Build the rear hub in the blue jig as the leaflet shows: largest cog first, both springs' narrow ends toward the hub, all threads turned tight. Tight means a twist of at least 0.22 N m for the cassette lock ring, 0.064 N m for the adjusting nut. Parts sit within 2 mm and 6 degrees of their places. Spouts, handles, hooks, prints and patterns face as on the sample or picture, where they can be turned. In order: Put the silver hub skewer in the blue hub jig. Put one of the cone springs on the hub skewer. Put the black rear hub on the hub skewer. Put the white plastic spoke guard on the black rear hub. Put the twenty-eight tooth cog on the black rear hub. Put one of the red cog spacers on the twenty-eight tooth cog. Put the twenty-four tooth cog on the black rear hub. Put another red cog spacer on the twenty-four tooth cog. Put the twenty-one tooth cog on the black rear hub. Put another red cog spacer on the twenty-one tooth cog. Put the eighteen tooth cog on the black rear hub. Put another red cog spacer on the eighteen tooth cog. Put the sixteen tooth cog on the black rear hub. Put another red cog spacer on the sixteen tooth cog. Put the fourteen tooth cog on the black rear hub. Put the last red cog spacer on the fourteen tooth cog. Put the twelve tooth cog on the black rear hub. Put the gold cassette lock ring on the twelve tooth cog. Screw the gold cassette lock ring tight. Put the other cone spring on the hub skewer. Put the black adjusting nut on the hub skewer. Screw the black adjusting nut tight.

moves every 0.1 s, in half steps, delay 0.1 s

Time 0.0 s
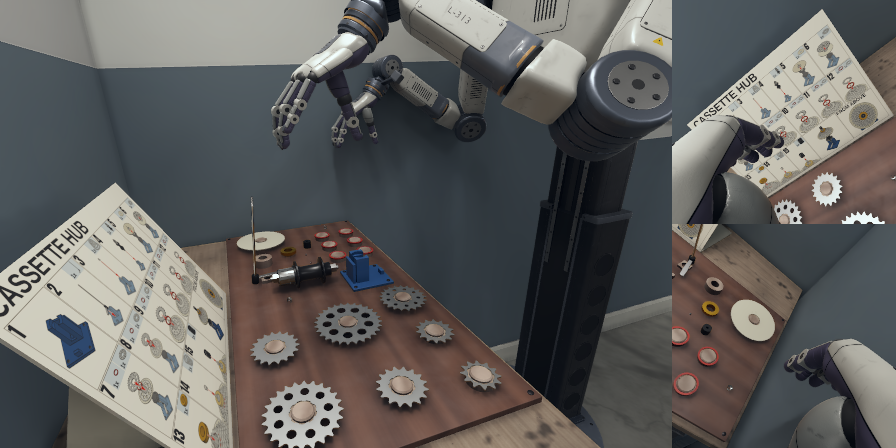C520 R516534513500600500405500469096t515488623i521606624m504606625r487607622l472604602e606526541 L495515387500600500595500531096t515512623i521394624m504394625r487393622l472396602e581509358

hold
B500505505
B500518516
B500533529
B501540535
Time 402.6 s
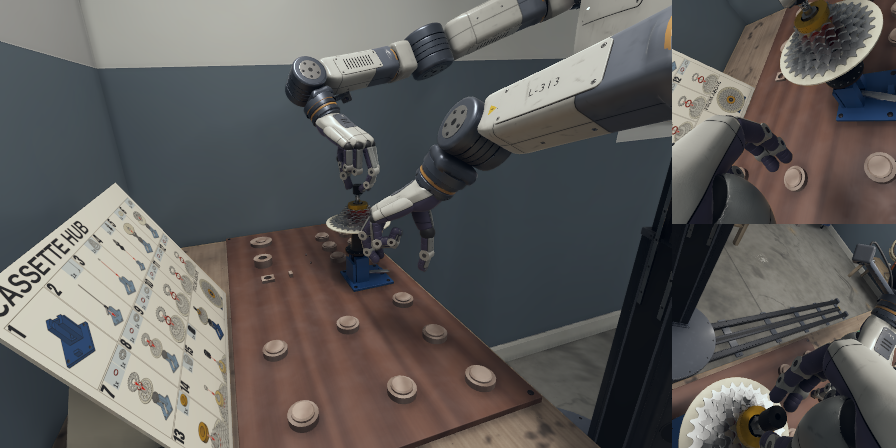C520 R510543421501600499577498436024t515527625i523567626m506567625r490540566l479539559e556481474 L524564378500600500584500446061t515492624i524415625m506415625r490460566l479461560e574487292

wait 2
Rt500506500i500494500m500496501
hold
Rt500506500i500494500m500495500
R500500500500504500500i500496500m500494500
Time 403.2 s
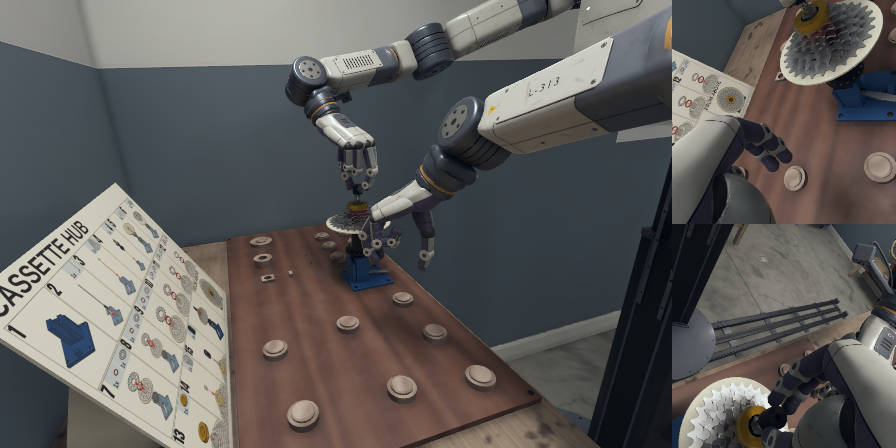C520 R510543421501600499577498436016t515532625i524562626m506563626r490540566l479539559e556481474 L524564378500600500584500446061t515492624i524415625m506415625r490460566l479461560e574487292

R500500500500526500500t500501499i500499499m500494499e507504533
R500502500500552500500m500495500
R501502502500578500500t500503499i500497499m500499499
R501500502500596500500t501508498i499495499m500499499r500500499e542526606
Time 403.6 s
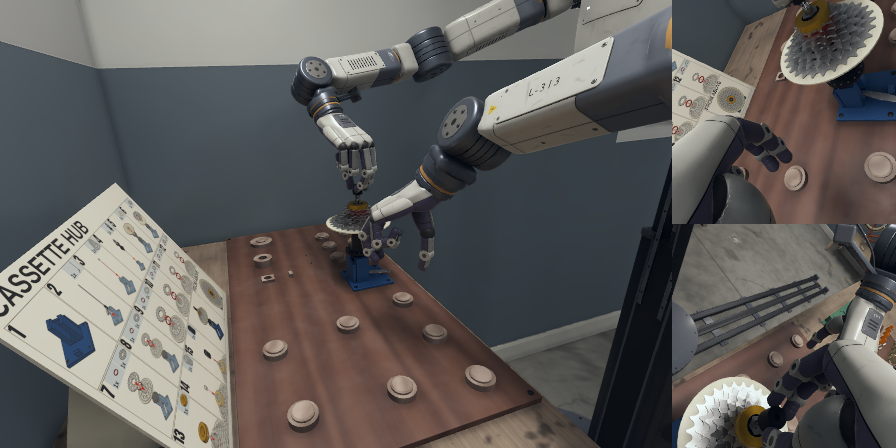C520 R510543421501600499560499420013t515531625i524561625m506558626r490540566l479539559e557482480 L524564378500600500584500446061t515492624i524415625m506415625r490460566l479461560e574486292

R501498502498606501500t501509498i499495499m500499499r500500497l500500497
R503498500498606501500t502508498m500498499
R502498499497600500500r500500497
R500498497497590500500t503507499i499495499m500497499r500500497l501501498
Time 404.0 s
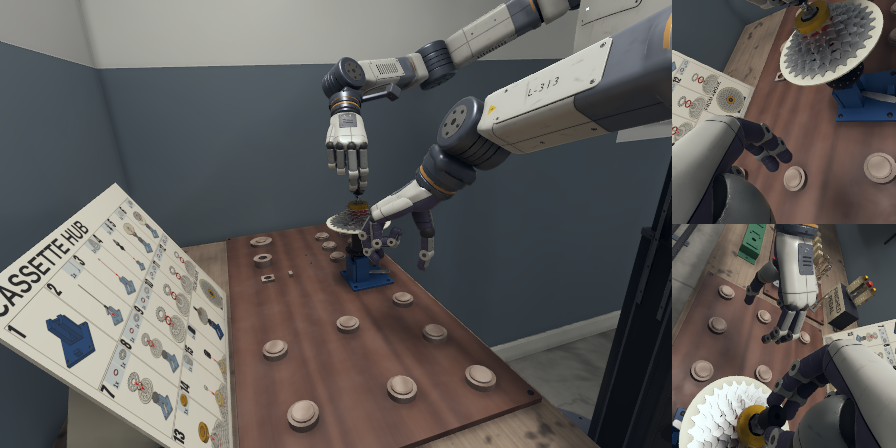C520 R510543421500600499493499400011t513533624i524561626m506558625r490540563l478539557e566486500 L524564378500600500584500446061t515492624i524415625m506415625r490460566l479461560e574487292

R500500497498586501500l501501498
R502500499500586500500
R503500500500588500500m500498499r500501498l500500498
R502500499500592500500
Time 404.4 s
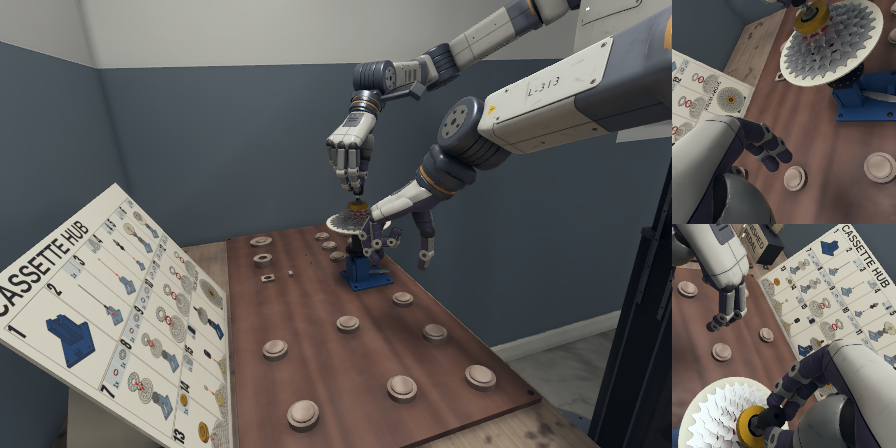C520 R510543421499600499438499422011t514533625i524560626m506558625r490540560l479540555e571487508 L524564378500600500584500446061t515492624i524415625m506415625r490460566l479461560e574487292

R500500497500600500500
R500500497500604500500
R500500497501608502500e495550426
R500500497503610500500t504508498r500501500
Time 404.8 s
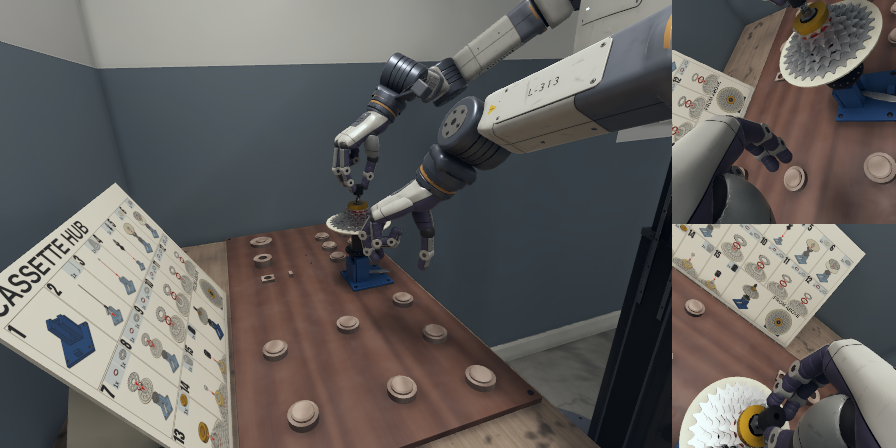C520 R510543421499600499402499479011t514533625i524560626m506558625r490541559l479540553e574497503 L524564378500600500584500446061t515492624i524415625m506415625r490460566l479461560e574487292

R497500497503610500500
R500502497502606499500e486528392
R500502497502594499500
R502500499503576497500
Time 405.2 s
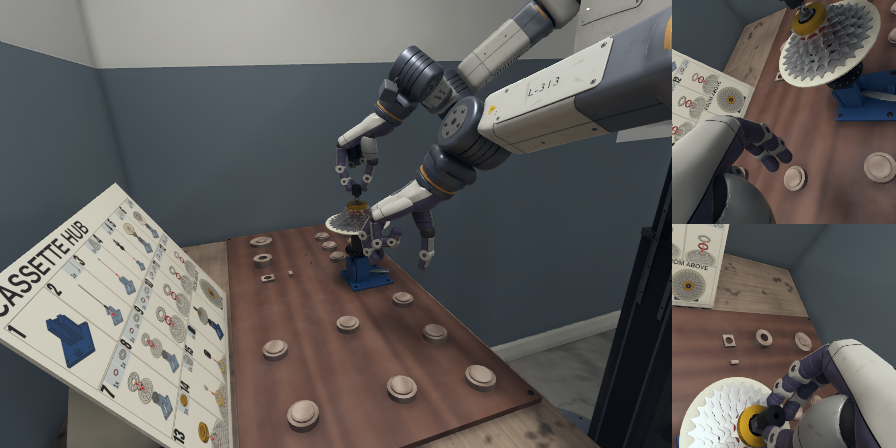C520 R510543421498600499413499550011t515533625i524561626m506558625r490542559l479540553e572504484 L524564378500600500584500446061t515492624i524415625m506415625r490460566l479461560e574487292

R500500500503544497500
hold
Rt503507498m500499499
Rt503506499m500499500l500500501
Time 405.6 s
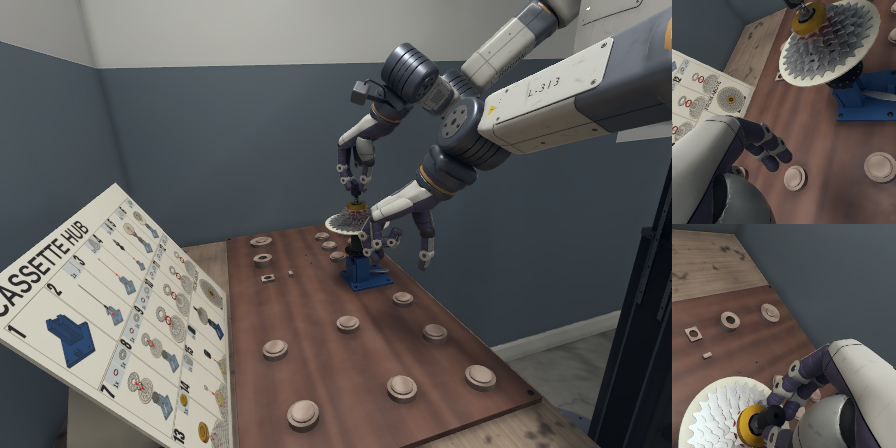C520 R510543421499600501430499571011t515533625i524561626m506558625r490542559l479540553e571506473 L524564378500600500584500446061t515492624i524415625m506415625r490460566l479461560e574487292

Rr500500501
hold
Rt502505499i499496499
R500502500500502500500t501502500i500499500m500500499
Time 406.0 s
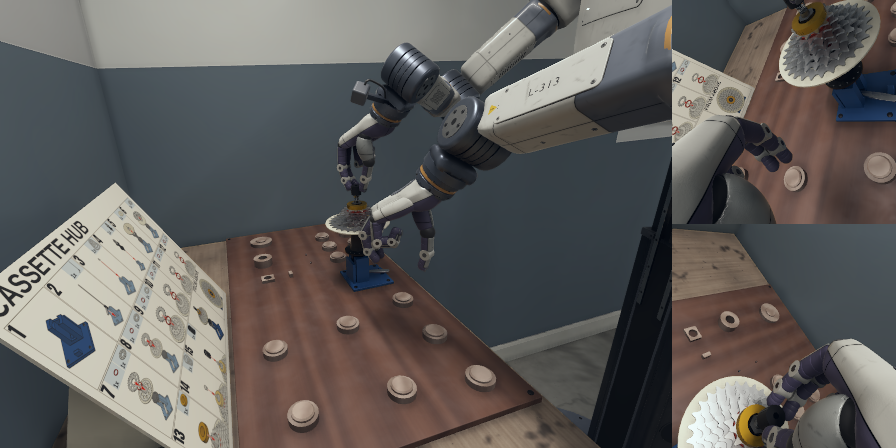C520 R510543421499600501430499571012t515533625i524561626m506558625r490542560l478540554e571506473 L524564378500600500584500446061t515492624i524415625m506415625r490460566l479461560e574487292

Rt500499500i500501500m500501500r500500499
Rt500497500i500503500m500504500
R500500500500494500500t500495499i500505499m500505500
R500500500500474500500t500494499i500506499m500509500r500500502l500500502
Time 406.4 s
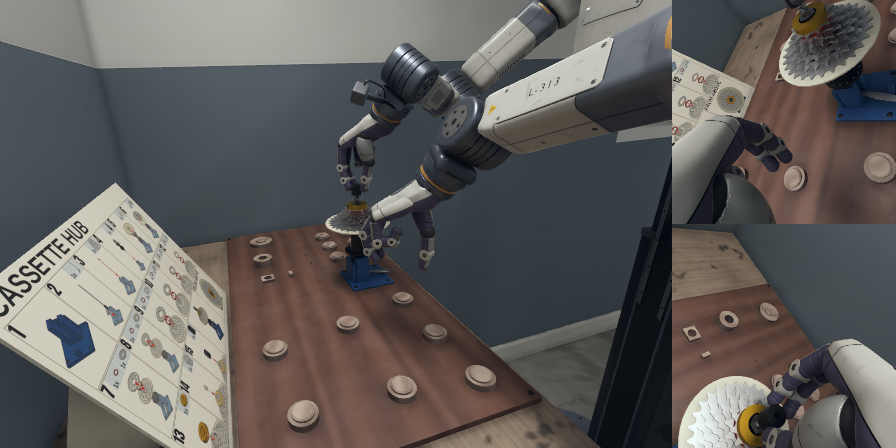C520 R510543421499600501430499571016t515531625i524563626m506560625r490542559l478540554e571506473 L524564378500600500584500446061t515492624i524415625m506415625r490460566l479461560e574487292

R500500500500448500500t500496499i500504499
R501500502500420500500t500499500i500501500m500503500l500500503e505482584
R500498503500402500500r500500502
R500498503500392500500
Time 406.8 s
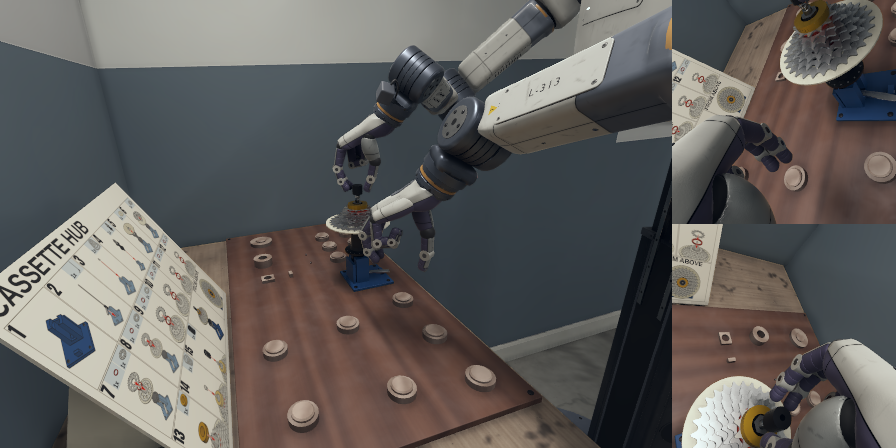C520 R510543421499600501407499537026t515526624i524567625m506567625r490542561l478540557e572504483 L524564378500600500584500446061t515492624i524415625m506415625r490460566l479461560e574487292

R500500503497390500500r500500502l500500501e511458600
R498498501497390500500r500500502
R497498500497392500500l501500501
R499498498497398500500
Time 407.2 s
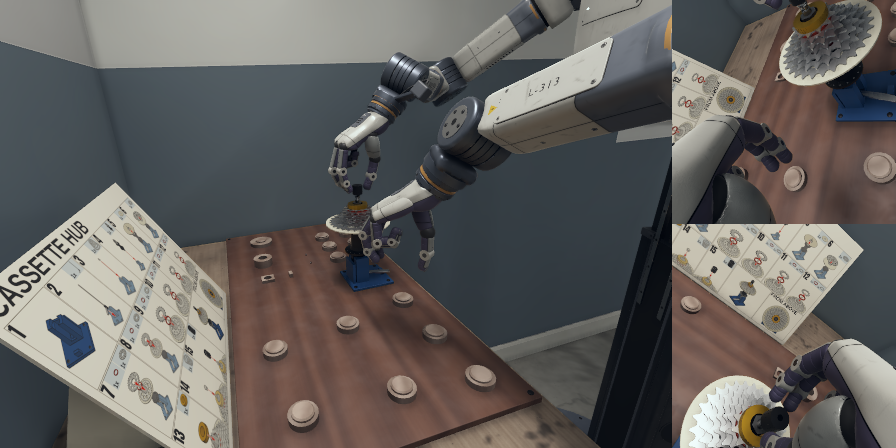C520 R510543421499600500407499463025t515527625i524567625m506567625r490542564l478540558e574496502 L524564378500600500584500446061t515492624i524415625m506415625r490460566l479461560e574487292

R498498501497406500500r500499501
R498498501498414501500l500499501
R497498500498418501500
R499498498497416500500r500499501
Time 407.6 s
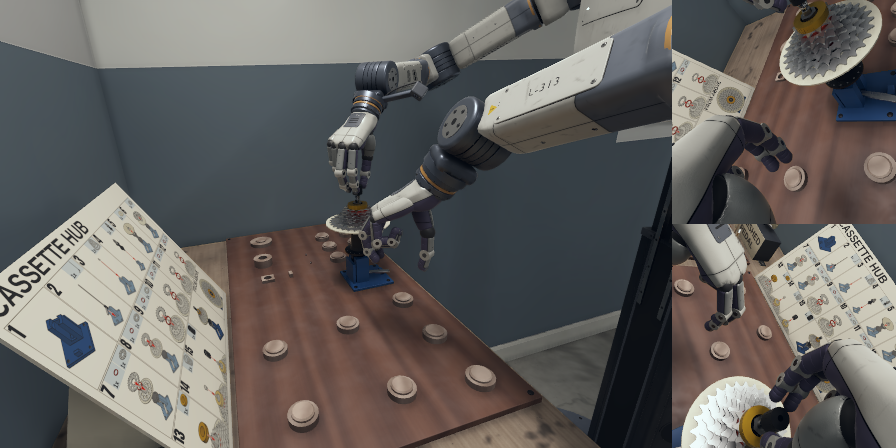C520 R510543421499600499448499415025t515527625i524567625m506567625r490541565l479539559e571486508 L524564378500600500584500446061t515492624i524415625m506415625r490460566l479461560e574487292

R499498498497414500500
R499500498500408500500
R499500498500400500500
R499500498500394500500
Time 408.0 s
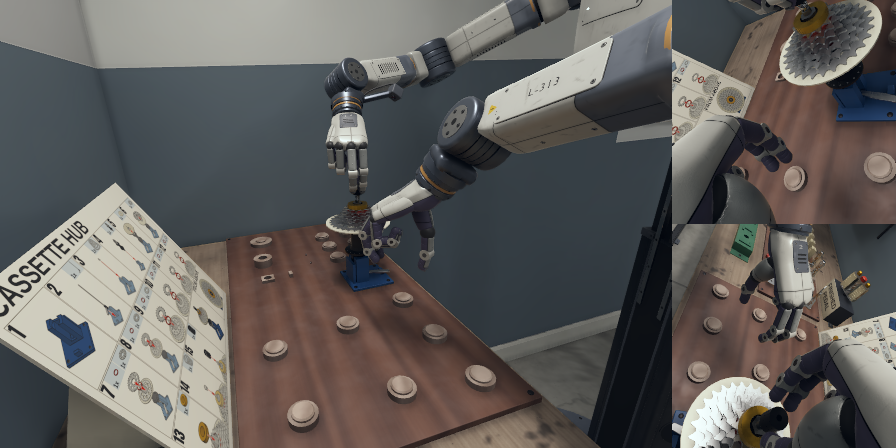C520 R510543421500600499506499400025t515527625i524567625m506567625r490540566l478539559e566484502 L524564378500600500584500446061t515492624i524415625m506415625r490460566l479461560e574487292

R499500498498392501500
R500498497500404500500
R502500499500424500500
R500500500500454500500
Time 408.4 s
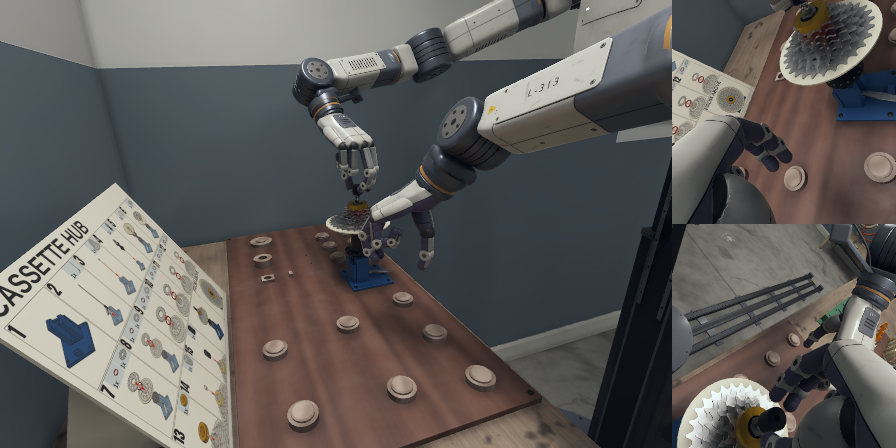C520 R510543421501600498568498427025t515527625i524567625m506567625r490540566l478539559e557482482 L524564378500600500584500446061t515492624i524415625m506415625r490460566l479461560e574487292

hold
R500500503503496500500
hold
hold
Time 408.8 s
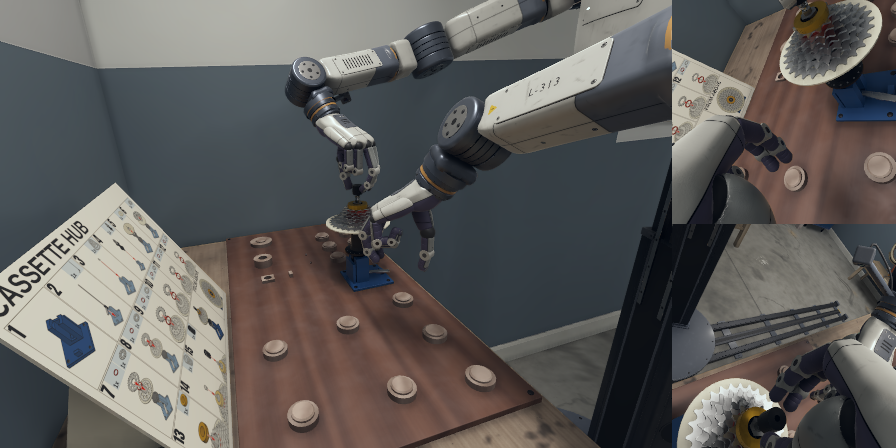C520 R510543421501600498578498437025t515527625i524567625m506567625r490540566l478539559e555480474 L524564378500600500584500446061t515492624i524415625m506415625r490460566l479461560e574487292

hold
Rt500506500i500495500m500496500
hold
Ri500494500m500495500
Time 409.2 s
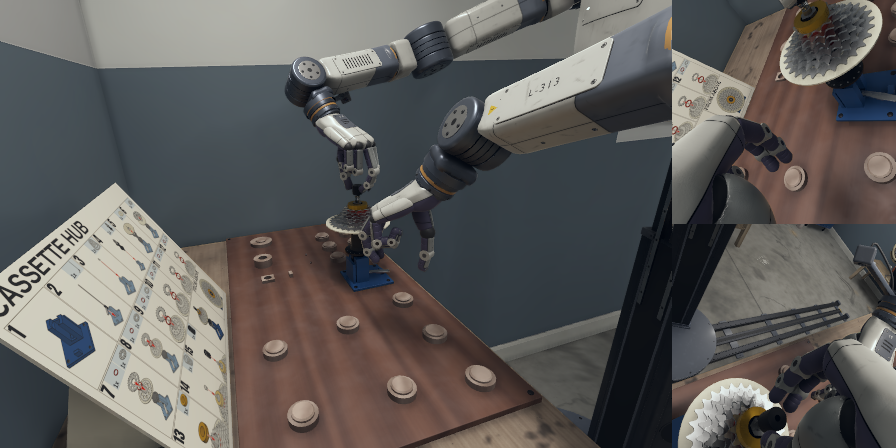C520 R510543421501600499578498437020t515530625i524565626m506565625r490540566l478539559e555480474 L524564378500600500584500446061t515492624i524415625m506415625r490460566l479461560e574487292

R498500501500504500500t500501500i500494500m500495500e501494507
R500500500500526500500i500494500m500495500e507502536
R500500500500552500500i499499499m500495500
R501502502500580500500m500495500
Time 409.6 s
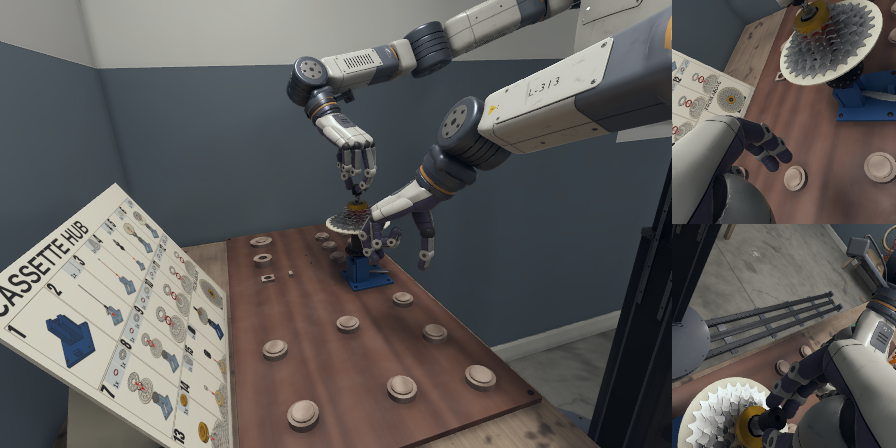C520 R510543421501600499570498429014t514530625i524559626m506559625r490540566l478539559e555479476 L524564378500600500584500446061t515492624i524415625m506415625r490460566l479461560e574487292

R501500502500598500500t501503499i499499499m500500499e540520610
R503500503498606501500t502508498i500494499m500499499r500500499l500500499
R501500502498604501500t502509498r500500497l501500497
R502500499498598501500t502508498i499494499m500497499
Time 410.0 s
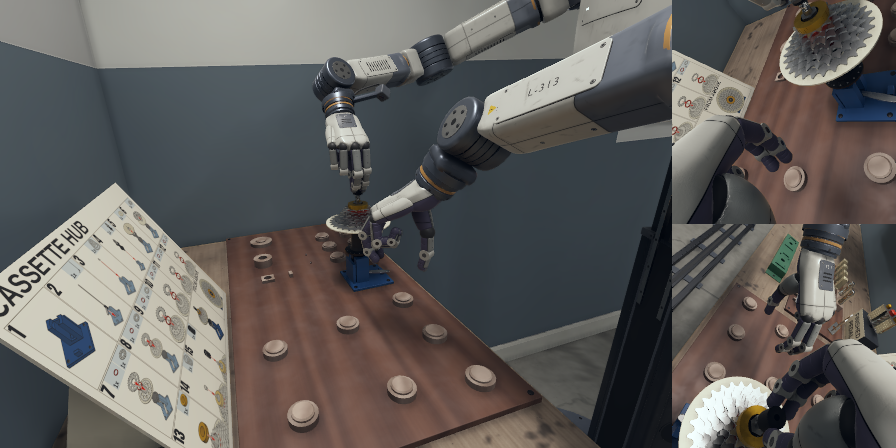C520 R510543421500600499512499401013t514531625i524559626m506558625r490540565l478539559e562483496 L524564378500600500584500446061t515492624i524415625m506415625r490460566l479461560e574487292

R502500499498590501500r500500497
R502500499498584501500m500498499r500500497l500500498
R502500499500582500500
R502500499499584498500e521532503
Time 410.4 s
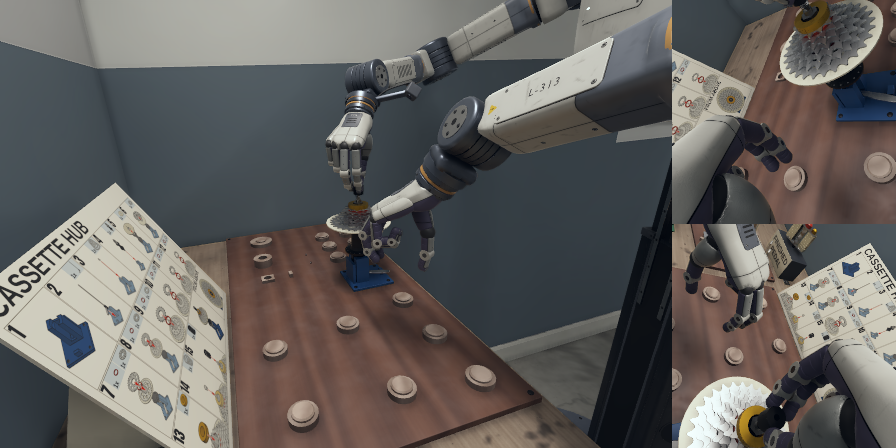C520 R510543421499600499452498412012t513532624i524559626m506557625r490540561l479539556e569483508 L524564378500600500584500446061t515492624i524415625m506415625r490460566l479461560e574487292

R500500497500590500500r499501498l500501499
R499500498500600500500
R499500498501606502500
R500500500501610502500
